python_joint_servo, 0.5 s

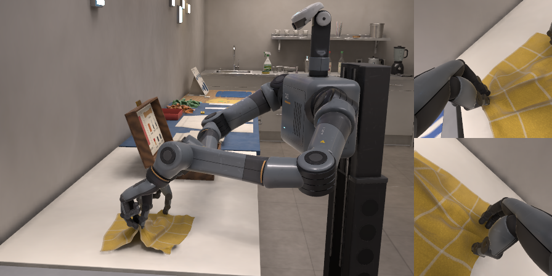R joints 59 20 -74 89 24 -86 94, 586 73 875, 1 1 -100, 98 -20 1, 43, tips 17 17 124, 26 76 125, 6 77 124, -13 40 67. L joints 32 60 -36 101 53 -58 25, 644 275 918, 0 -1 -100, -97 26 0, 0, tips 15 -37 125, 24 -50 124, 6 -49 124, -14 -43 56. Torso joints 662. Base. Camera 650 1494 1415, -15 -97 -21, -99 15 1
right.servo_j([1.038, 0.346, -1.299, 1.560, 0.425, -1.497, 1.642])
right.gripper.move(0.043)
right.move_thumb(0.017, 0.017, 0.124)
right.move_index(0.026, 0.076, 0.125)
right.move_middle(0.006, 0.077, 0.124)
right.move_ring(-0.013, 0.040, 0.067)
left.servo_j([0.566, 1.049, -0.625, 1.761, 0.924, -1.010, 0.435])
left.gripper.move(0.000)
left.move_thumb(0.015, -0.037, 0.125)
left.move_index(0.024, -0.050, 0.124)
left.move_middle(0.006, -0.049, 0.124)
left.move_ring(-0.014, -0.043, 0.056)
torso.move(0.662)
base.move(0.000, 0.000, 0.000)

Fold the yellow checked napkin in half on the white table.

right.servo_j([1.024, 0.337, -1.312, 1.537, 0.409, -1.476, 1.648])
right.gripper.move(0.044)
right.move_thumb(0.017, 0.016, 0.124)
right.move_index(0.027, 0.077, 0.125)
right.move_ring(-0.013, 0.040, 0.066)
left.servo_j([0.567, 1.047, -0.626, 1.758, 0.925, -1.010, 0.433])
left.move_thumb(0.020, -0.069, 0.111)
left.move_index(0.023, -0.036, 0.118)
left.move_middle(0.006, -0.039, 0.117)
left.move_ring(-0.013, -0.042, 0.056)
